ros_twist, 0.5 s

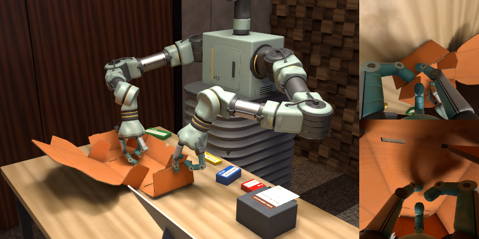R 495 -25 16, 7 26 -96, -91 41 4, 11, tips 0 2 145, 17 9 108, -16 10 108. L 488 217 84, 35 -27 -90, 94 11 33, 10, tips 0 -1 147, 16 -9 108, -17 -9 108. Base. Camera 1166 1147 657, -56 -76 -34, -80 60 -1

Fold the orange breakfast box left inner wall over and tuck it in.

right_twist: {linear: {x: 0.000, y: 0.000, z: 0.000}, angular: {x: 0.00, y: 0.00, z: 0.00}}
right_gripper: {position: 0.027}
right_thumb: {thumb_x: 0.000, thumb_y: -0.002, thumb_z: 0.000}
right_index: {index_x: 0.000, index_y: 0.000, index_z: 0.000}
right_middle: {middle_x: 0.000, middle_y: 0.000, middle_z: 0.000}
left_twist: {linear: {x: 0.000, y: -0.022, z: -0.005}, angular: {x: -0.04, y: 0.00, z: 0.00}}
left_gripper: {position: 0.011}
left_thumb: {thumb_x: 0.000, thumb_y: 0.000, thumb_z: 0.000}
left_index: {index_x: 0.000, index_y: 0.000, index_z: 0.000}
left_middle: {middle_x: 0.000, middle_y: 0.000, middle_z: 0.000}
cmd_vel: {linear: {x: 0.000, y: 0.000}, angular: {z: 0.000}}
